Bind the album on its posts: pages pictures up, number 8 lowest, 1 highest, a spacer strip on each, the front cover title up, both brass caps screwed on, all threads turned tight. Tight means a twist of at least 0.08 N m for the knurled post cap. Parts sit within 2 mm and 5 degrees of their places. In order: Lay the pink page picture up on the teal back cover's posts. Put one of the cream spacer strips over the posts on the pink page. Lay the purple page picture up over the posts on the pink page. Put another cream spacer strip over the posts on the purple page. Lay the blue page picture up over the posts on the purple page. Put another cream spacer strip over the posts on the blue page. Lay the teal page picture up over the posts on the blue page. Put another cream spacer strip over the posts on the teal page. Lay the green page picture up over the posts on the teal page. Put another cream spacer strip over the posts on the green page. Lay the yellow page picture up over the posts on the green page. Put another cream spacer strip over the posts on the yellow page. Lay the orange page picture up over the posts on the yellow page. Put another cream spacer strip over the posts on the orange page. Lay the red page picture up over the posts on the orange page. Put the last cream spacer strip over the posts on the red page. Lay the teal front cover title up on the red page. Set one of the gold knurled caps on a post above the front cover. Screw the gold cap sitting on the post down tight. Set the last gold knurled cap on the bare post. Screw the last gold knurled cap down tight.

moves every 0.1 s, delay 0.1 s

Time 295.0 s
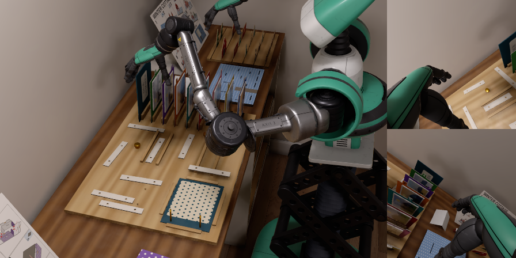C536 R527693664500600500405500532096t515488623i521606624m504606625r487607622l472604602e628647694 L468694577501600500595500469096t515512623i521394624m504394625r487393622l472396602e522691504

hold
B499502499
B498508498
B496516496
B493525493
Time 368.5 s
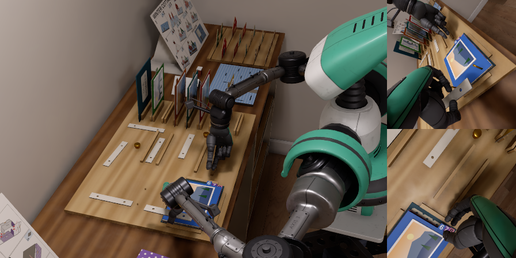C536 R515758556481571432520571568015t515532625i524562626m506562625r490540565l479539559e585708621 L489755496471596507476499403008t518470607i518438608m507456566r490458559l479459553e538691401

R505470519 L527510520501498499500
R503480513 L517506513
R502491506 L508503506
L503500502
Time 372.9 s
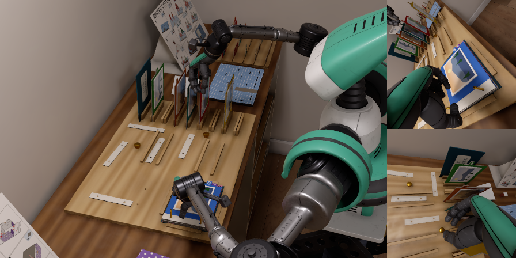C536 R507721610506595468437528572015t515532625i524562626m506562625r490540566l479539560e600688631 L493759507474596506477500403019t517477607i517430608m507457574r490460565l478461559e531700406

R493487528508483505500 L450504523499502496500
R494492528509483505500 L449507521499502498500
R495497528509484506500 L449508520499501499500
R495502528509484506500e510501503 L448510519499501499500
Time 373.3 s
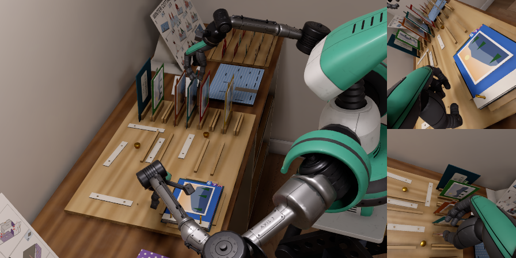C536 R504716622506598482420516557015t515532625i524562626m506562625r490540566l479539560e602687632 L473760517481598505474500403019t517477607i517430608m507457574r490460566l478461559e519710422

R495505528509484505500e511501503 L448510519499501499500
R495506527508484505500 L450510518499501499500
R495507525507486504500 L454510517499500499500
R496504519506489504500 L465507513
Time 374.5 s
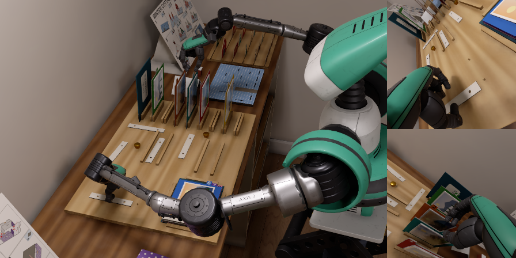C536 R500719640498600501404497527015t515532625i524562626m506562625r490540566l479539560e608690634 L441766529485599504472500404019t517477607i517430608m507457574r490460566l478461559e507714458

R501503500 L500502499
R501506499 L500505499
R501511500 L500510500
R501516500 L500513500
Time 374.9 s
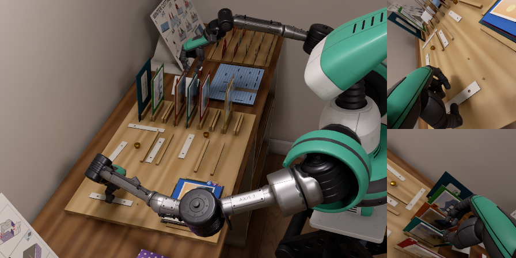C536 R500721640497600501404497527015t515532625i524562626m506562625r490540566l479539560e608690634 L441767529485599504472500404019t517477607i517430608m507457574r490460566l478461559e507714458

R501519501 L500514500
R501520500 L500513500
R500520500 L500510500
R499518500 L500508500
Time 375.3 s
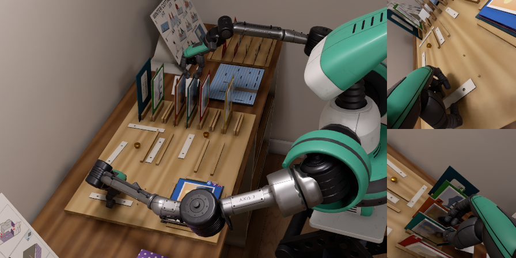C536 R501728641498600501404497528015t515532625i524562626m506562625r490540566l479539560e609693634 L441773529485599504472500404019t517477607i517430608m507457574r490460566l478461559e507716460

R499514500 L500505500
R500509500 L500503500
L500501500e499497500
R500501499 Le500497500
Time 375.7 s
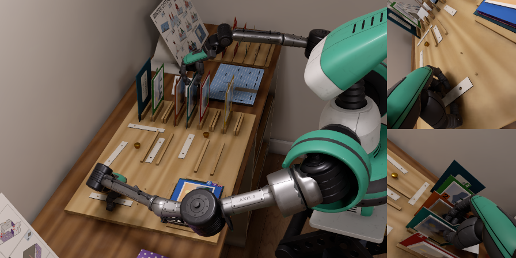C536 R500734641498600501404497527015t515532625i524562626m506562625r490540566l479539560e610695634 L441775529485599504472500404019t517477607i517430607m507457574r490460566l478461559e508717461

L500501499i499500501
Rt500504499i500496499m500498500 Lt500497500i500502501
Rt500507499i500494499m500496500 Lt500495500i500504501
Rt500506500i500494500m500496500 Li500505500
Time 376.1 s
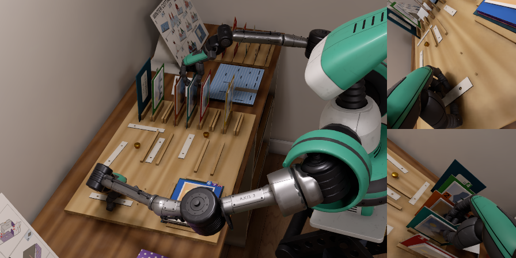C536 R500735640498600501404497528014t515532625i524561626m506561625r490540566l479539560e610695634 L441775529485599504472500404018t517476607i517430607m507457574r490460566l478461559e508716461

Ri500496500m500496500 Lt500497499i501505500
Rt500504500i500495500m500496500 Li500505500
Rt501500500i500499500m500496500 Lt500498500i500504501
Rm500495500 Lt500498500i500504501
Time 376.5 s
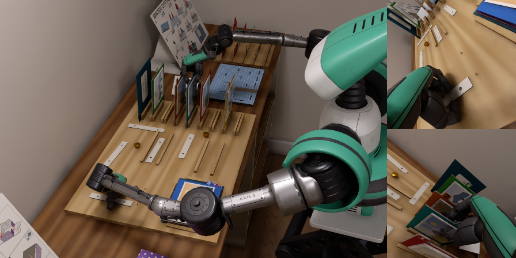C536 R500735640498600501404497528003t515538625i524555626m506556625r490540566l479539560e610695634 L441775529485599504472500404010t517471606i518436607m507457574r490460566l478461559e508716461

Rt501505498i499497499m500499499 Li500502500
R500500500t501511496i499495498m500499498r500500498l500500499 Lt500499499m500500499
Rt501515495i498493498m500497497r500500497l501500497 Lt501496498i501504498m500500497r500500498l501500498
Rt501514495m500495497 Lt500494497i501506497r500500497
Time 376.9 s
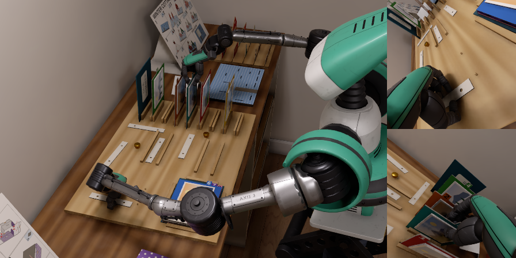C536 R500735641498600501404497528001t515538624i524554626m506555625r490540566l479539559e610695634 L441775529485599504472500404009t517471607i518438608m507457574r490460566l478461559e508716461

Rt501513496i498492497r500500497l501501497 Lm500500497l501500497
Rr500500497 Lt500493497i501508497m500500497r500500497
Rm499495498l500500498 Lt501493497m500500497l500500498
Rr500500497l500500498 Lm500500497r499500497l500500498
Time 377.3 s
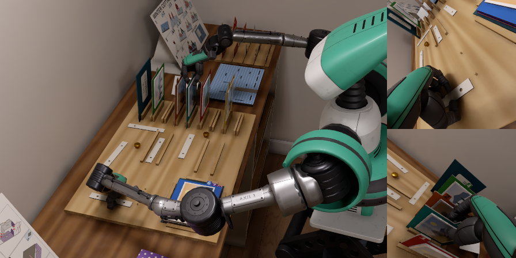C536 R500735641497600501404497528000t515539624i524554626m507555624r491540562l479540556e610695634 L441775529485599504472500404008t517470607i518437607m507456570r491460562l479461556e508716461

hold
R499499500r499501497l500501498 L500500500m500500497r500499497l500499498
R499497500 L500498499
R499491500 L500495499m500500497r500499498l500499498
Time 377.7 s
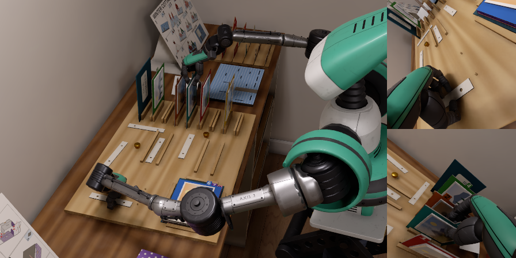C536 R500735641498600501404497528000t515539624i524554626m506555625r490541559l479540553e610695634 L441775529485599504472500404008t517470607i518437608m507456567r490460559l479460554e508716461

R499486499r500501498l500501498 L502492498t500494497i501507497r500499498l500499498
R498482494498500500500 L507489493501500501500t500496498i501505498m500499498
R497480487495500501500 L513487487501500502500t500497498i501504498m500499500r499499500l500499500
R493480474491500502500r500502499 L521484478501500502500m500499501l500500501
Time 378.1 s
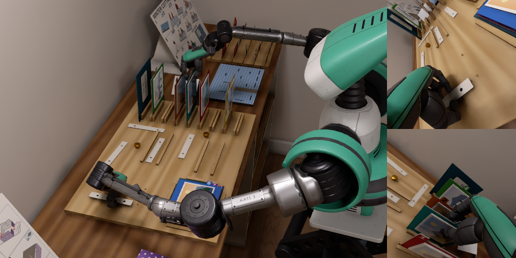C536 R500730640497600500404498528000t515539624i524554626m506555625r490542556l478541551e608693634 L442773528484599504472500404008t518470607i518438608m507456564r490458557l478459551e508716457

R490483461487500504500e494495499 L529482471501500502500i501505498
R488486453484500504500 L533482466501500503500t500496498e517491441
R488487452483501504500 L534481465501500503500t500495497i501506497m500500499r500499499l501500499e521486444
R491488455483503502500 L534480465502500502500t500494497i501507497e524482448
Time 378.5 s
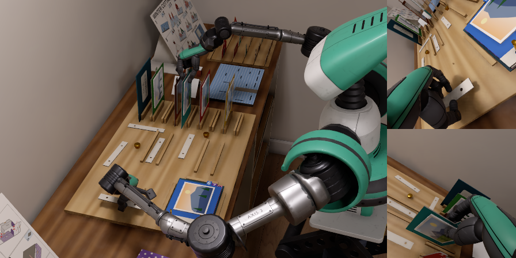C536 R495723625493598483404498528000t515539624i524554625m506555625r490543555l478542551e606692633 L452766517479598505472499404009t518470607i518438608m507455564r489458557l478459552e513715435

R496491460484505498500 L534481465502500502500
R502493468485508494500 L534482464501500502500i501508496m500500499
R505496472486510491500 L533482465501500502500t499493496
R507499475487511490500 L531483467501500502500
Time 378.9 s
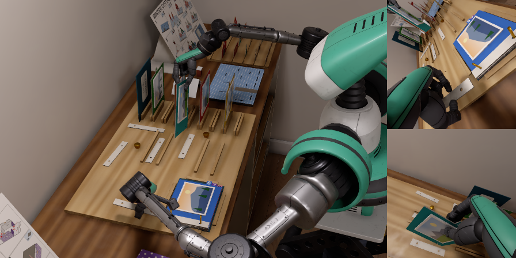C536 R493719607492592462406507535000t515539624i524554625m506555625r490543555l478542551e602692632 L466758502475597507472500404009t518470607i518438608m507455563r490457556l478459551e524706415

R506503476487511489500 L528484470501500502500
R505506476487511489500 L522487477
R505509476487510489500 L514492485500500501500
R505510476487510489500 L506496493t500495497i501507497l500499500
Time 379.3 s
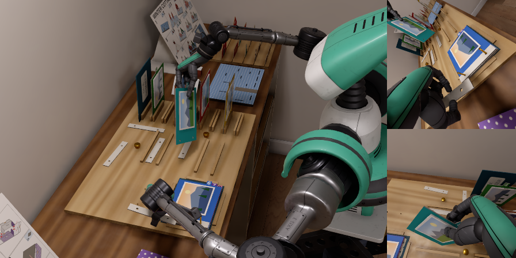C536 R496719596498584446416528546000t515539624i524554625m506555625r490543555l478542551e599692631 L478752490472596508473500404009t517470607i518437608m507455563r490457556l478459551e536693402

R505509476487511488500 Lt500497498i501505498
R505509476488511488500 Lt500498498m500500501l500500501
R505509475488510489500 Lm500500502r500501501
R505509475487510489500 Lr500501502l501501501
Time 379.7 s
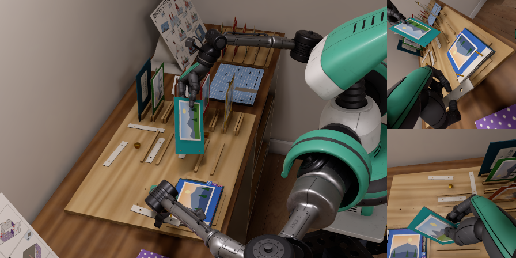C536 R498723586501573431430549551000t515539624i524554625m506555625r490543555l478542551e596694630 L479751489471595508472500404009t518470607i518438608m507455563r490457556l478458551e538691401

R505509475487511489500 Lm500501502l501501501
R506509475487511489500
R506509475488511489500
R506509476487510488500
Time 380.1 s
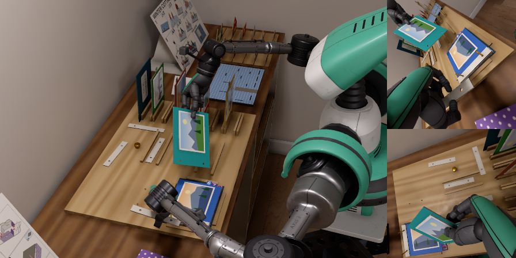C536 R500727575500559419447568550000t514539624i524554625m506555625r490543555l478542551e594696629 L479751489471595508472500404008t518470607i518437608m507456565r490458558l479459553e538691401

R506510476487510488500
R506509475487511489500
R506509474488511489500e499506499
R506509475488511489500
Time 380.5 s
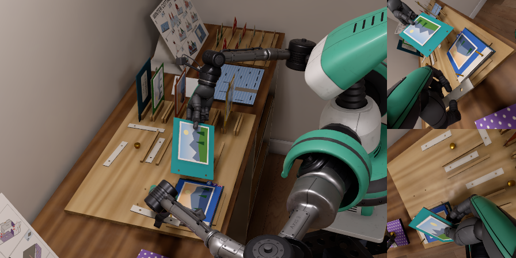C536 R502730564495544410467584543000t514539624i524554625m506555625r490543555l478542551e592700627 L479751489471595508472500404008t518470607i518437608m507456566r490458558l479459553e538691401

R506510475487511489500
R506512475487511489500
R506515475488510490500
R507519475488510490500
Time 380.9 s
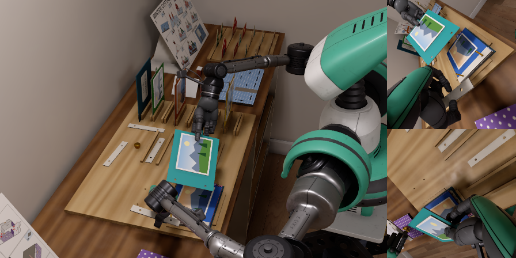C536 R504734553485528405487594530000t514539624i524554625m506555625r490543555l478542551e592704627 L479751489471595508472500404008t518470607i518437608m507456566r490458558l479459553e538691401

R506523477489509490500
R504527481491507493500
R502528486494505495500
R501523493
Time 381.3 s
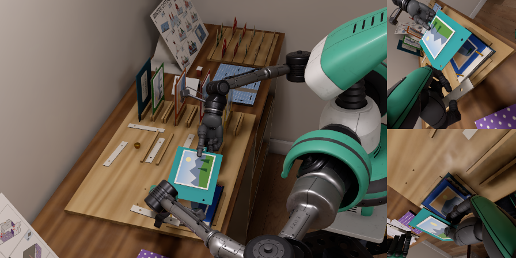C536 R506743544476516404502599516000t514539624i524554625m506555625r490543555l478542551e592711625 L479751489471595508472500404008t518470607i518437608m507456566r490458558l479459553e538691401

R501515497
R501508499
hold
hold
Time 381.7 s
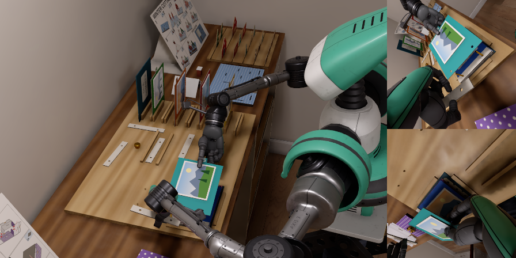C536 R506750542474515404505599514000t514539624i524554625m506555625r490543555l478542551e593714624 L479751489471595508472500404008t518470607i518437608m507456566r490458558l479459553e538691401

hold
R500500500500501500500
R499501500499501499500
R499503500499502498500
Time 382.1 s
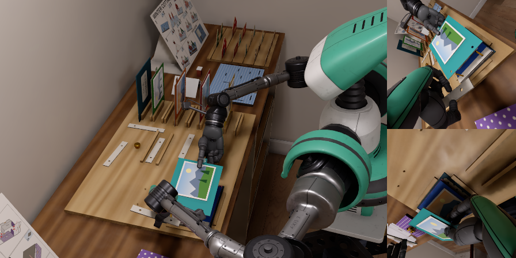C536 R506750542474515405505599514000t514539624i524554625m506555625r490543555l478542551e593714624 L479751489471595508472500404008t518470607i518437608m507456566r490458558l479459553e538691401

R499504499499502497500
hold
R500502500500501498500
hold
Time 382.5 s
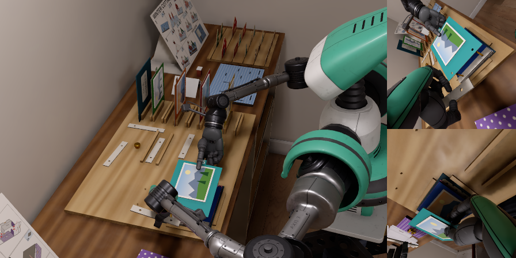C536 R505752541472514405508599513000t514539624i524554625m506555625r490543555l478542551e592715623 L479751489471595508472500404008t518470607i518437608m507456566r490458558l479459553e538691401

hold
hold
hold
R500500500
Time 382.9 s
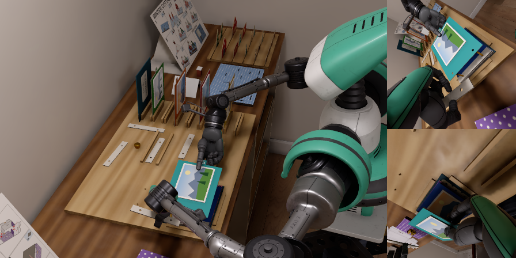C536 R505752541472515405509599513000t514539624i524554625m506555625r490543555l478542551e592715623 L479751489471595508472500404008t518470607i518437608m507456566r490458558l479459553e538691401

R500501500
R500502500499500499500
R500502500e499498500
R501503500
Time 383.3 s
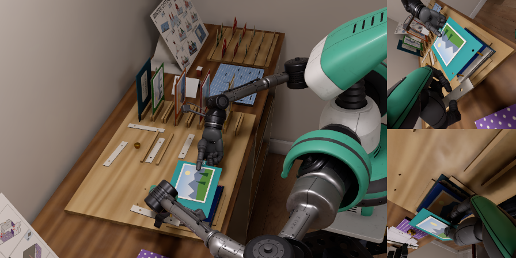C536 R505752541472515405510599512000t514539624i524554625m506555625r490543555l478542551e592715623 L479751489471595508472500404008t518470607i518437608m507456566r490458558l479459553e538691401

R500505500
R501507500
R500507500
R500507500
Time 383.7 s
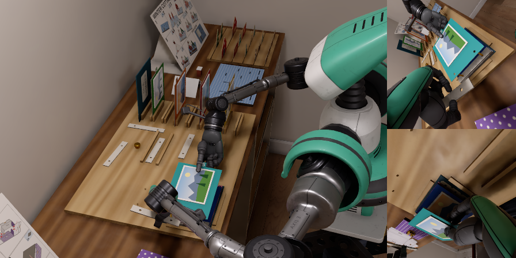C536 R505754541472514405510599512000t514539624i524554625m506555625r490543555l478542551e592715623 L479751489471595508472500404008t518470607i518437608m507456566r490458558l479459553e538691401

R500506500
R500504500
hold
hold
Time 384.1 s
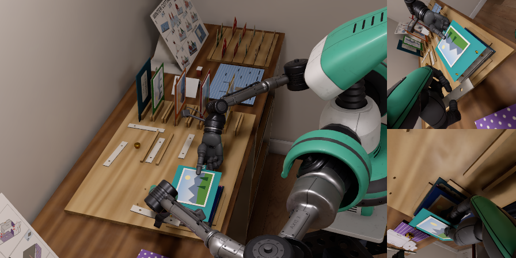C536 R505757541472514405510599512000t514539624i524554625m506555625r490543555l478542551e592716622 L479751489471595508472500404008t518470607i518437608m507456566r490458558l479459553e538691401

hold
R501501499502500500500
R501504499504499500500t500510497i499495498m500496498
R501507499508499499500t500503499i500498499m500499499
R500507499513500498500t500499500i500501500m500501500
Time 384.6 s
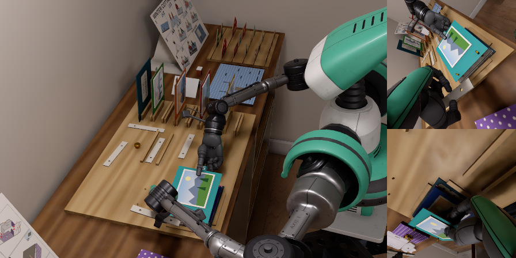C536 R506758541473517405510598515001t514539624i524553625m506555625r490543555l478542551e591716622 L479751489471595508472500404008t518470607i518437608m507456566r490458558l479459553e538691401

R500506499516499497500i500502500m500501500
R500504500518499496500t500498500i500502500m500502500
R500503500519499496500t500498500i500502500m500502500
R500502500519499497500t500495500i500506500m500505500r500499501l500499501
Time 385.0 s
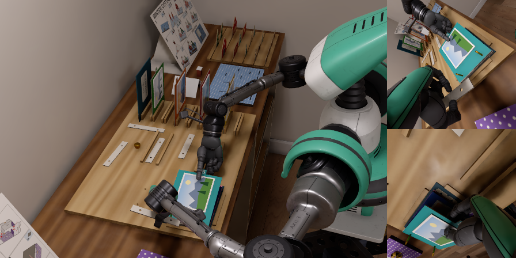C536 R506762541475537411514593535004t514537625i524556625m506557625r490543555l478542551e586711621 L479751489471595508472500404008t518470607i518437608m507456566r490458558l479459553e538691401

R500503500519499497500t501496500r500499502e478481489
R501503500519499497500r500498506l500499504
R502502504517500497500i500501500m500501500r500499504
R503500510513500497500m500501500r500499506l501499506 L501500501
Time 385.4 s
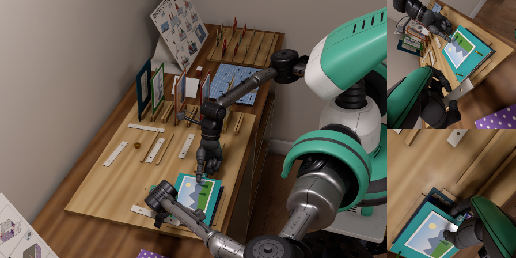C536 R506764542478561424517579559014t515532625i524562625m506562625r490542558l478540552e577704617 L479751489471595508472500404008t518470607i518437608m507456566r490458558l479459553e538691401

R505498518508500498500r500499505 L506502504500500499500
R507493526504500499500m500499500r500499504l501499504 L512504509500499497500
R509484530m500499500 L522508518499499495500
R509473530r500500501 L531511525499498494500
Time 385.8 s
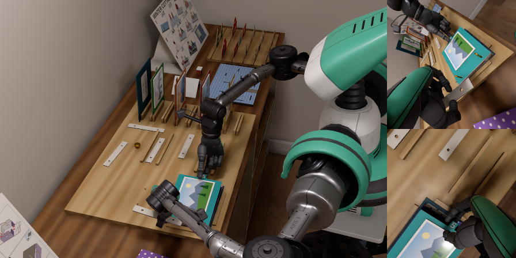C536 R508763549480571433519570569015t515532625i524562625m506563625r490540565l479539559e577701617 L481752490473596508473500404008t518470607i518437608m507456566r490458558l479459553e537691401

R508465529 L535514527498498493500
R508463526e518482514 L534513525498498493500
R506470519e512484509 L527510520499499495500
R503480512 L518507513500499497500
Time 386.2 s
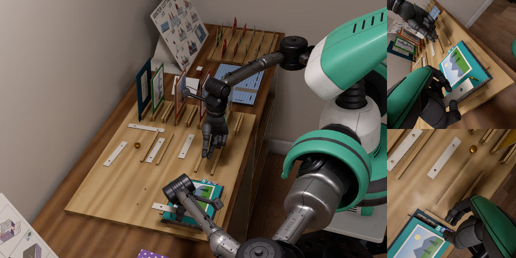C536 R511750561480571433519570569014t515532625i524562625m506562625r490540566l479539559e586695624 L495757500482598505476500403008t518470607i518437608m507456566r490458558l479459553e534696403

R501490506 L509504506500500498500
R500496502
L500499500
hold
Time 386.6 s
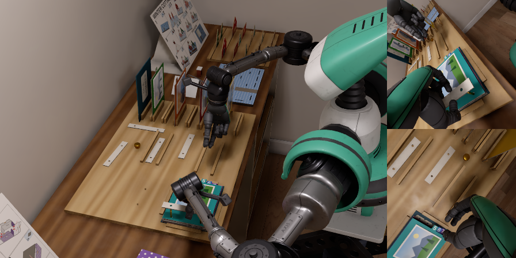C536 R512745564480571433519570569014t515532625i524562625m506562625r490540566l479539559e588692626 L500759504485599504476500403008t518470607i518437608m507456566r490458558l479459553e533698404

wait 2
L499500500
L499501500
L500502500500501500500
L501503500
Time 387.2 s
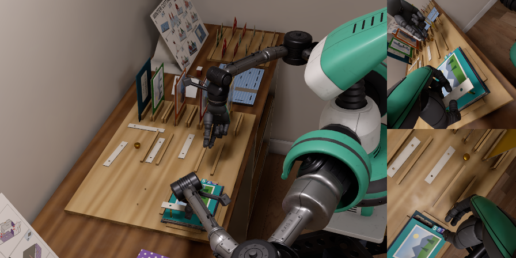C536 R512745564480571433520570569014t515532625i524562625m506562625r490540566l479539559e588692626 L499759504485599504476500403008t518470607i518437608m507456566r490458558l479459553e533698404

L500503501499501500500
L500504501499501500500
L500505500500501500500
L500507499
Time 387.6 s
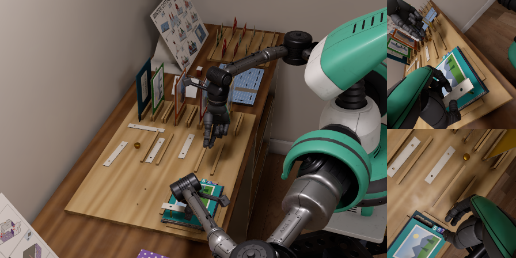C536 R512745564480571433520570569014t515532625i524562625m506562625r490540566l479539559e588692626 L499761504485599503474500403008t518470607i518437608m507456566r490458558l479459553e532700405

L500507500
L500507500
L501506500
L501504500
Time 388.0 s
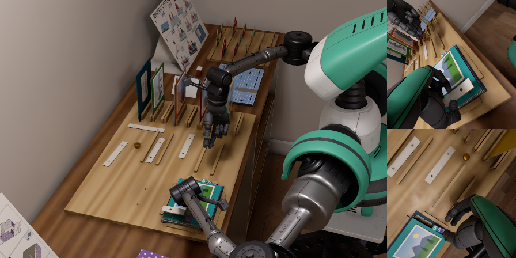C536 R512745564480571433520570569014t515532625i524562625m506562625r490540566l479539559e588692626 L499764504485599504474500403008t518470607i518438608m507456566r490458558l479459553e532700405

L500502500
hold
hold
hold
L501502500
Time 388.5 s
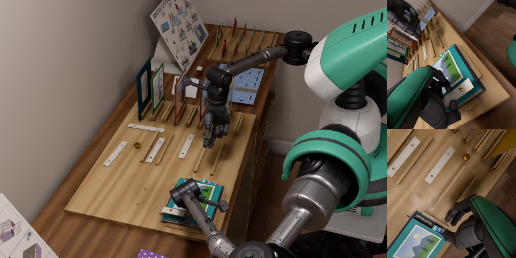C536 R512745564480571433520570569014t515532625i524562625m506562625r490540566l479539559e588692626 L499765504485599504474500403008t518470607i518438608m507456566r490458558l479459553e532701405

L501505500
L501509500
L500511500t499499499i500504498
L500509500t500499500i500501500
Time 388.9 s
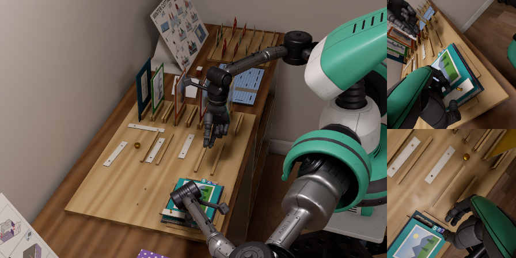C536 R512745564480571433520570569014t515532625i524562625m506562625r490540566l479539559e588692626 L500768504485599504474500403008t518470607i518438608m507456566r490458558l479459553e532701406

L500505500500500499500t500501500i500499500
Lt500502500i500498500
Lt500503500i500497500
L501499500t499507501i499493499m500500504r500501503l500501502
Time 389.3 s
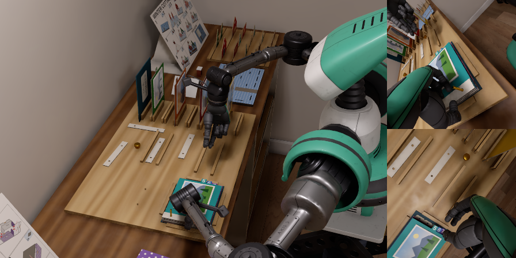C536 R512745564480571433520570569014t515532625i524562625m506562625r490540566l479539559e588692626 L500770504486599504474500403011t518472607i518436608m507456566r490458558l479459553e532703406

L501498500t499504500m500500506r500501505l501502503
L500493500m500500506l501502503
L500486500t500500499i500499500m499500504r500501504l501501503
L500480500r500500502l500500502
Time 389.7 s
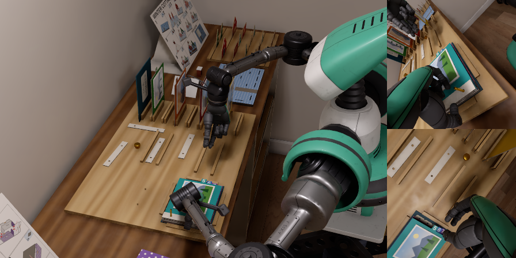C536 R512745564480571433520570569014t515532625i524562625m506562625r490540566l479539559e588692626 L500768504486599504474500403018t517476607i517430607m507456572r490459563l479461556e532702406

L500477500m500500502r500500502l500500502
L500480500m500500501
L500486500r500500501l500500501
L500493500l500499501
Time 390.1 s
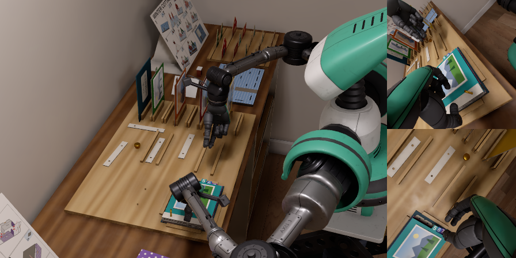C536 R512745564480571433520570569014t515532625i524562625m506562625r490540566l479539559e588692626 L500760504486599504474500403018t517476606i517430607m506456574r490460565l479462559e532699405

hold
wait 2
L500500499
R500500498 L500500498 B500499500
R500500497 L500500497 B501498499
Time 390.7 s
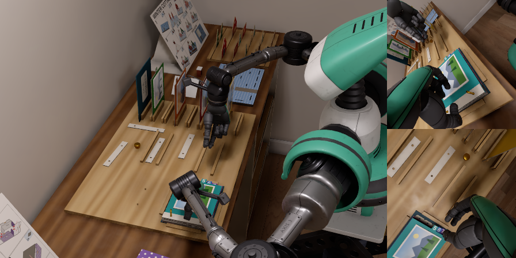C536 R512745564480571433520570569014t515532625i524562625m506562625r490540566l479539559e588692626 L500759504486599504474500403018t517476606i517430607m506456574r490459566l478461559e532699405

R499500495 L500500496 B502496499
R499499495 L499500494 B502495499
R498500493 L499500492 B502493499
R499499491 L499499491 B502492498
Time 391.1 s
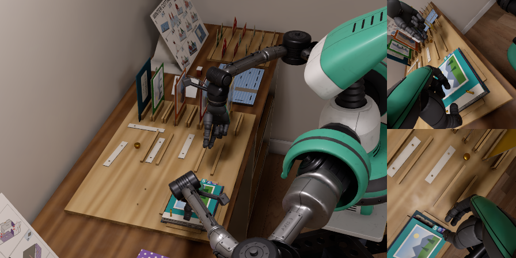C536 R512745564480571433520570569014t515532625i524562625m506562625r490540566l479539559e587692626 L499759504486599504474500404018t517476606i517430607m506456574r490459566l478461559e533698406

R499499489500499500500 L500499490 B503491498
R498500489 L499500488 B503491498
R497500487 L498500486499499500500 B504490498
R497500485 L498500485 B504488497
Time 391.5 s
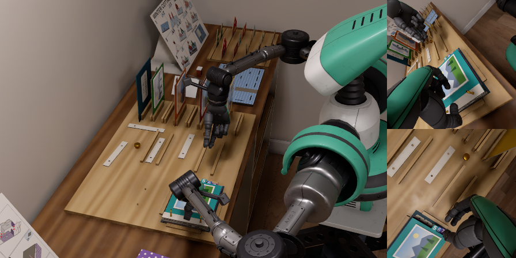C536 R512745564480571433519570569014t515532625i524562625m506562625r490540566l479539559e585693628 L500759504486599504473500404018t517476606i517430607m506456574r490459566l478461559e536694408

R497499485500499500500 L499499484 B504487497
R497500485 L499500484 B504487497
R498499483 L498500483500499500500 B505486496
R497500481 L498500481 B505485496
